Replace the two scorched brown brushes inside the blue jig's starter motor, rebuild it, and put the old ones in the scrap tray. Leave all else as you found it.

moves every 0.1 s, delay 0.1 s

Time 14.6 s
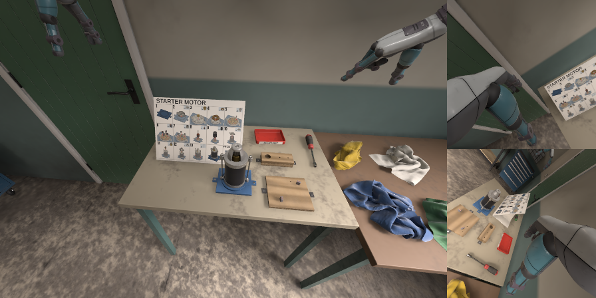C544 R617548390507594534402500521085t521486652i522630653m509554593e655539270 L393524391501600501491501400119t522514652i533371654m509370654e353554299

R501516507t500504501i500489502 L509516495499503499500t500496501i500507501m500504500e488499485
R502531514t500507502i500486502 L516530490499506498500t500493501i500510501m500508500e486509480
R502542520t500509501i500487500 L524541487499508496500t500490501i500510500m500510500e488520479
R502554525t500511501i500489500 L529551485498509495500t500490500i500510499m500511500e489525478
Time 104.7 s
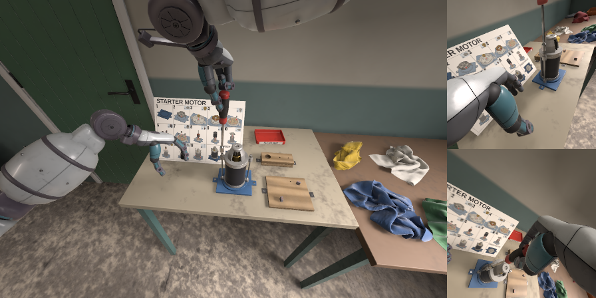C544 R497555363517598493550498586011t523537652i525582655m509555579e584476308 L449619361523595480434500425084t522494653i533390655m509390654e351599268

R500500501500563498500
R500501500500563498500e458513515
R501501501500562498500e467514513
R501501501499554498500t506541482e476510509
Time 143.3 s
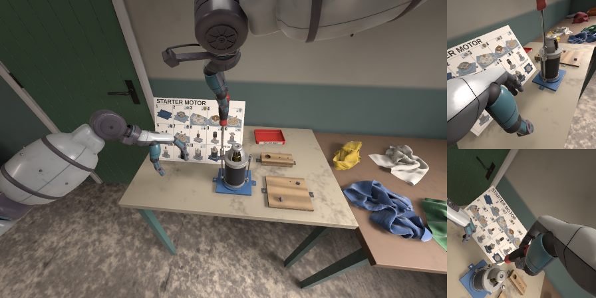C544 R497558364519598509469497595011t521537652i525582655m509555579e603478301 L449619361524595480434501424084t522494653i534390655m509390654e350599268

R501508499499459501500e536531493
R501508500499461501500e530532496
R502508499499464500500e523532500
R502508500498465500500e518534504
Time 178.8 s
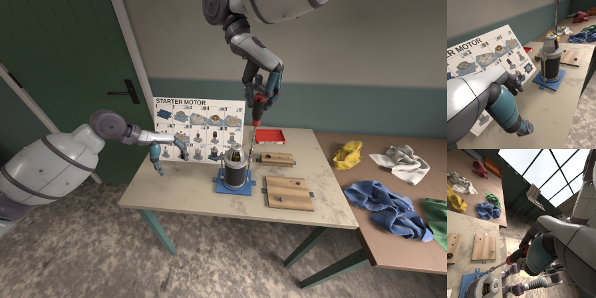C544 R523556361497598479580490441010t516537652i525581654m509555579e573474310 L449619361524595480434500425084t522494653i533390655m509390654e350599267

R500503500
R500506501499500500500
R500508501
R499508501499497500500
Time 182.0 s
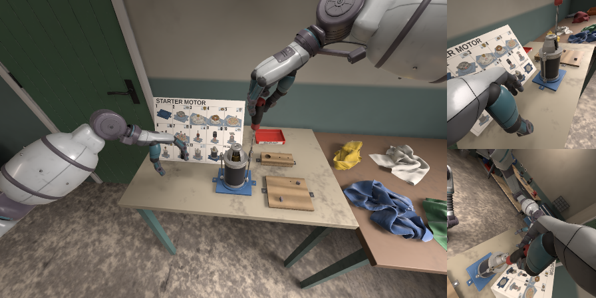C544 R524558358482598513408489461010t516537652i525581654m509555579e637521291 L449619361523595480434500425084t522494653i533390655m509390654e350599267

R500492499e496491502
R500486498500503499500e500487497
R499486499501519499500e512486484
R499495500500538499500e523484470
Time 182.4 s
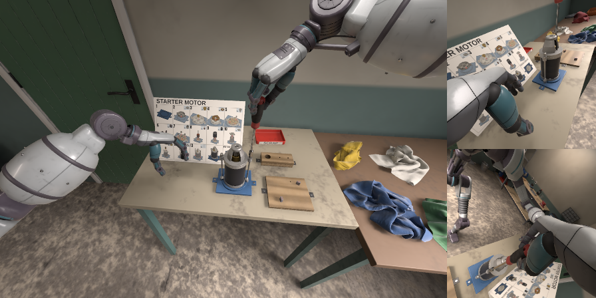C544 R524555359482598512411489455010t516538652i525581654m509555579e636519292 L449619361524595480434500425084t522494653i533390655m509390654e350600268

R499497499500545500500t511540483e525479464
R499494498501541501500
R498500498501537501500e511474475
R497498501502535501500
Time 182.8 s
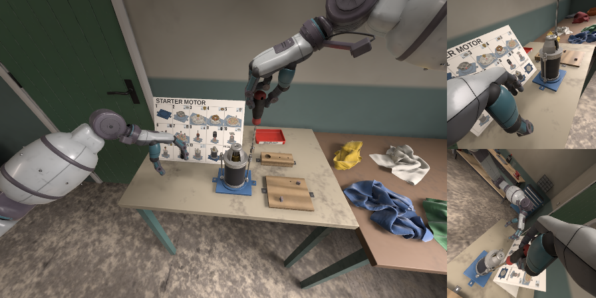C544 R524554359492598518401490511010t516537652i525581654m509555579e643509281 L449619361524595480434500425084t522494653i533390655m509390654e350599268

R497499501502533501500e500465482
R498500500501532500500
R499499500501531500500
R498498500501532500500e492491506
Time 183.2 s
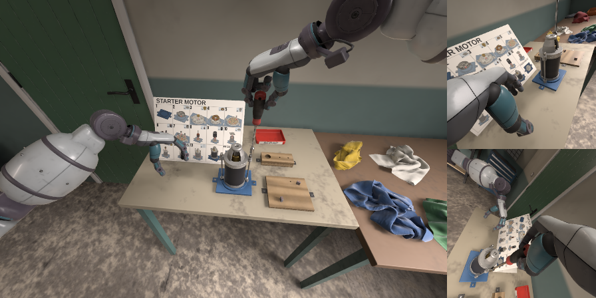C544 R523554359500598520414490550010t516537652i525581654m509555579e642499276 L449619361524595480434500425084t522494653i533390655m509390654e351599267

R498500501501535500500e491509518
R498500503502539500500
R498501503502541499500
R496498502501546499500
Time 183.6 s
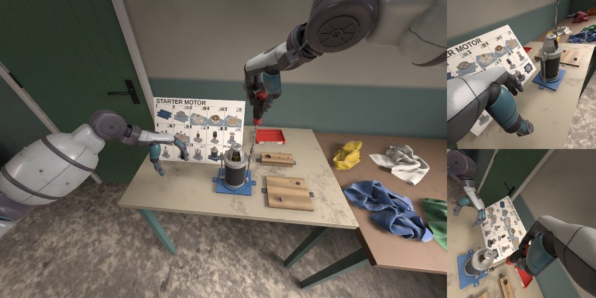C544 R523555359509598518447490584010t516537652i525581654m509555579e638497281 L449619361523595480434500425084t522494653i533390655m509390654e350599267

R496499502501551499500
R496499503501555499500e436468539
R497500504501559498500e429470539
R498500504500561498500e426473535
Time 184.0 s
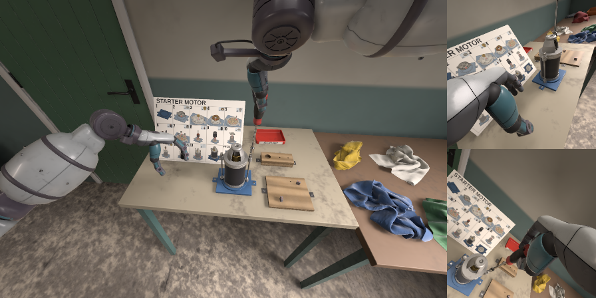C544 R523555360517598508512490599010t516537652i525581654m509555579e620487294 L449619361523595480434500425084t522494653i533390655m509390654e351599268

R499501504500561497500e422466524
R500499504500561497500e423459512
R501498502500562498500e428466507
R501498502500562499500e446487511
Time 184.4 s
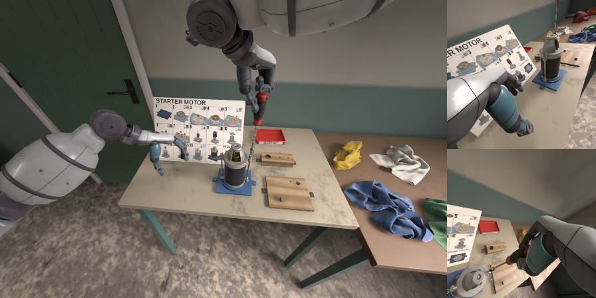C544 R523556361518598491582491556010t516537652i525581654m509555579e591474304 L449619361523595480434500425084t522494653i533390655m509390654e351599267

R502499503500561499500
R504501503499561499500e475510514
R504503502499559499500e483508509
R502499501499542499500e492505505
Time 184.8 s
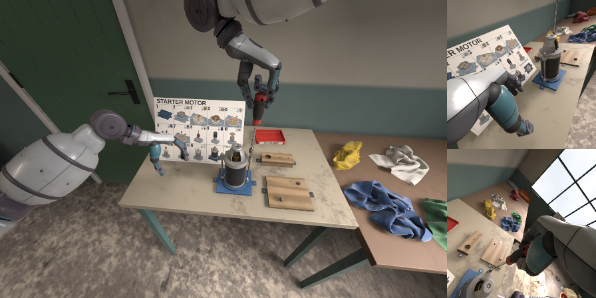C544 R523556361502598480593490464010t516537652i525581654m509555579e573473309 L449619361523595480434500425084t522494653i533390655m509390654e351599267

R500497499499519500500
hold
hold
hold
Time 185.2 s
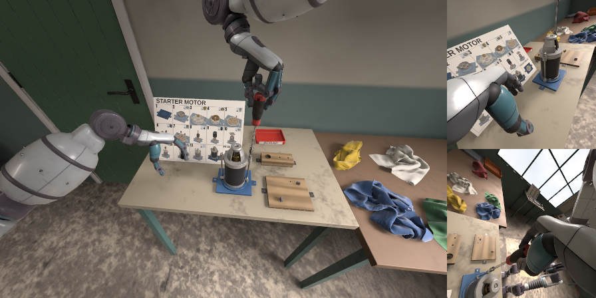C544 R523555361497598479580490440010t516537652i525581654m509555579e573474310 L449619361524595480434500425084t522494653i533390655m509390654e351599267

hold
hold
R499503500
R499506500499500501500
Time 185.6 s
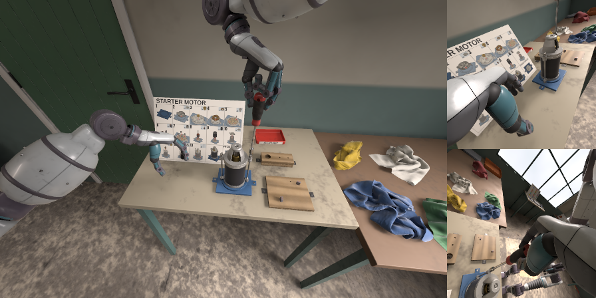C544 R523556361497598479580489441010t516537652i525581654m509555579e573474310 L449619361524595480434500425084t522494653i533390655m509390654e351599267

R500508501
R500508501499497500500
R499506500500477500500e496495498
R498505499500454500500e499489493
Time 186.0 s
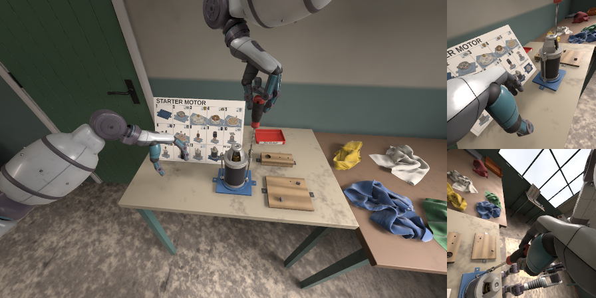C544 R523558362498597478582489444010t515538652i525581654m509555579e572475311 L449619361524595480434500425084t522494653i533390655m509390654e350599267

R496505498500441500500e507485488
R497504497501439500500e518486485
R499504497501438500500e528485481
R500504497501438500500e539488478
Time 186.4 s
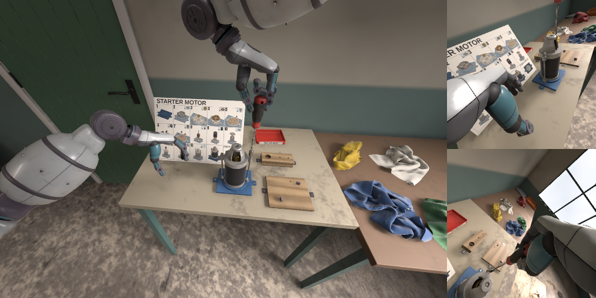C544 R523558362512598481599490509010t515538652i525581654m509555579e576470307 L449619361524595480434501425084t522494653i533390655m509390654e351599268

R500504496501438500500e549493475
R500504496500439500500e560501473
R502504496500439500500t514540483e570509469
R503504496500439501500e577520466
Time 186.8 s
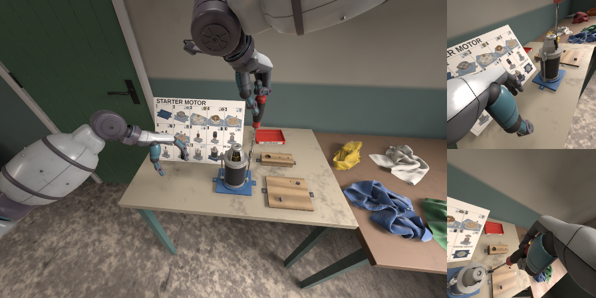C544 R522558361522598499549490587010t515538651i525581654m509555579e600468295 L449619361524595480434501425084t522494653i533390655m509390654e351599268

R503504496501441502500e578530465
R504505496500444502500e573537466
R504505497500451501500e560536470
R503505499500458501500e546533476
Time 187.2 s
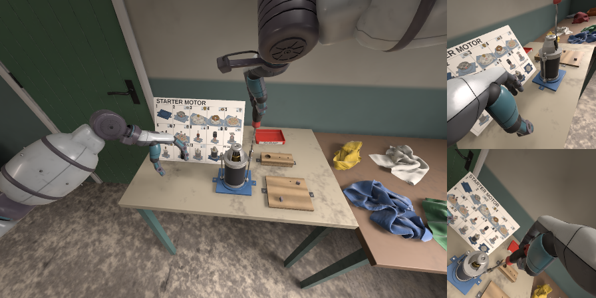C544 R522558360516598515472490595010t516538652i525581654m509555579e627479281 L449619361524595480434501424084t522494653i533390655m509390654e350599268

R502505499500463502500e535528480
R502505499499465502500
R503506500499467501500
R503506501500468501500e521542501
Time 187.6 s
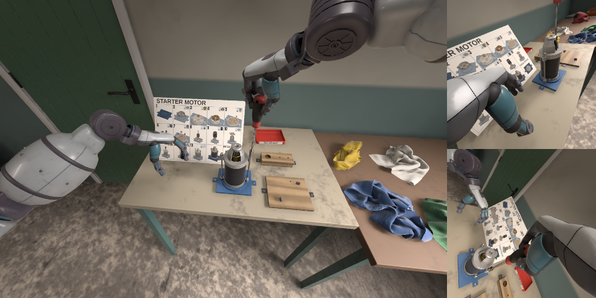C544 R523557359507598520433490573010t517537652i525581654m509555579e637486276 L449619361524595480434501424084t522494653i533390655m509390654e351599268

R502506501499469501500e521555508
R503506501499469501500e514554512
R503506501499468501500e507544513
R502506500499467501500e501536515
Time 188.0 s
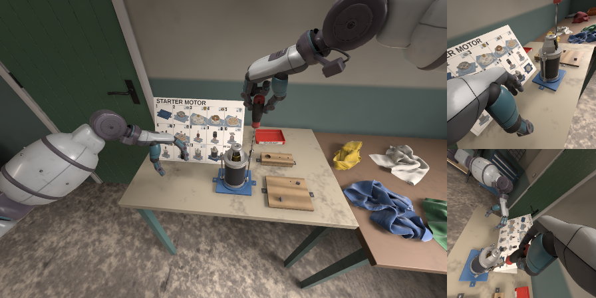C544 R523557359498598522408489538010t517537652i525581654m509555579e643504277 L449619361523595480434500424084t522494653i533390655m509390654e350599268

R501506500498466500500e495529519
R501506501498463500500e488527525
R501506502498457500500e480527533
R501506502499456500500e474521536
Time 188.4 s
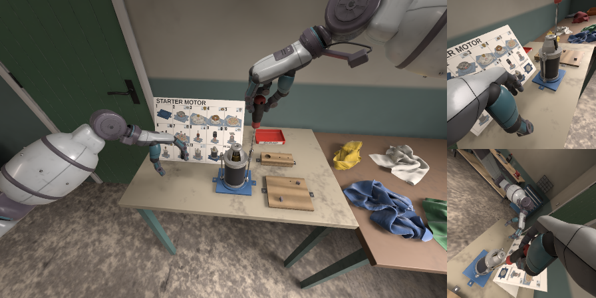C544 R524556359486598517402489484010t517537652i525581654m509555579e640518288 L449619361523595480434500424084t522494653i533390655m509390654e350599268

R500506502499469500500
hold
Rt510540483
hold
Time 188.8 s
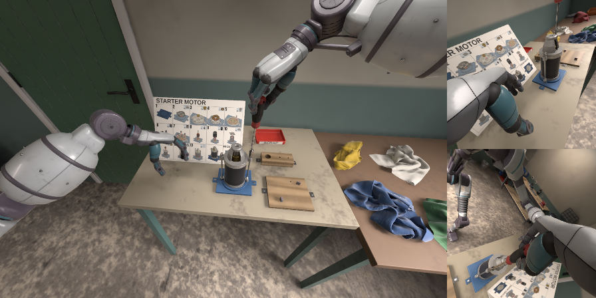C544 R524557359481597512413489452010t517537652i525581654m509555579e635521294 L449619361524595480434500425084t522494653i533390655m509390654e351599267

hold
hold
hold
R499498500
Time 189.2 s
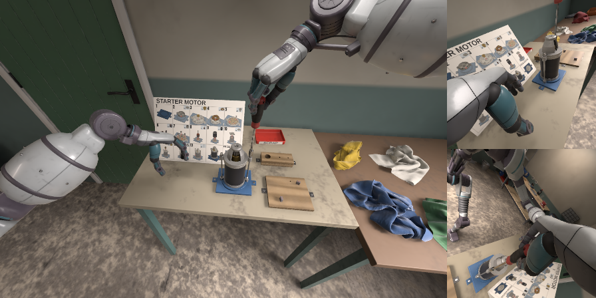C544 R524557359481598512413489452010t516538652i525581654m509555579e635521294 L449619361524595480434500425084t522494653i533390655m509390654e350599268

R500491500
R500491500
hold
hold
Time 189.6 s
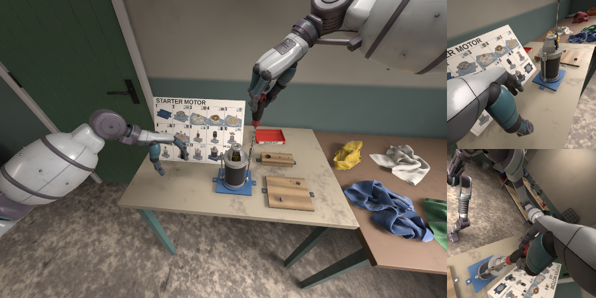C544 R524554358481598511413489452011t517537652i525581654m509555579e635520294 L449619361524595480434500425084t522494653i533390655m509390654e350599267

hold
hold
hold
hold
